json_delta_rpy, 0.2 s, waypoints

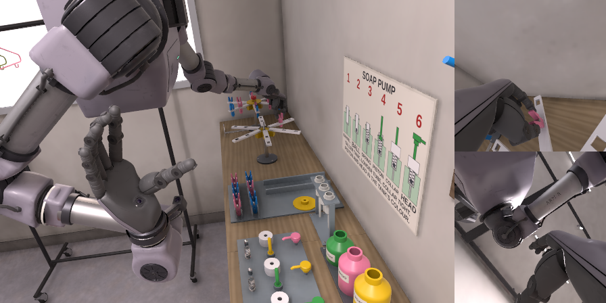R 70 -301 586, 60 -28 75, -75 12 65, 96, tips 15 -12 123, 26 105 124, 5 106 125, -16 106 122, -40 102 103. L 416 738 199, 0 1 -100, -73 -68 -1, 10, tips 15 -29 124, 22 -62 126, 5 -45 63, -12 -43 56, -28 -40 51. Base. Camera 177 -692 747, -2 90 -44, 99 -5 -14

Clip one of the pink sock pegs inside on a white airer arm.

{"right": {"position": {"x": 0.0, "y": 0.0, "z": 0.3}, "thumb": {"thumb_x": -0.1, "thumb_y": 0.1, "thumb_z": 0.0}, "index": {"index_x": 0.0, "index_y": -0.1, "index_z": 0.0}, "middle": {"middle_x": 0.0, "middle_y": -0.1, "middle_z": 0.0}, "ring": {"ring_x": 0.0, "ring_y": -0.1, "ring_z": 0.0}}, "left": {"position": {"x": -0.1, "y": 0.2, "z": -6.1}, "rotation": {"roll": 0.1, "pitch": 0.0, "yaw": 0.0}, "grip": 0.00, "thumb": {"thumb_x": 2.9, "thumb_y": -13.8, "thumb_z": -3.9}, "index": {"index_x": -1.0, "index_y": 13.8, "index_z": -5.0}, "middle": {"middle_x": 0.0, "middle_y": 0.0, "middle_z": -0.1}, "ring": {"ring_x": 0.2, "ring_y": 0.8, "ring_z": 0.7}, "little": {"little_x": 0.3, "little_y": 0.4, "little_z": 0.3}}, "base": {"forward": 0.1, "left": 0.1, "turn_left": 0.0}}
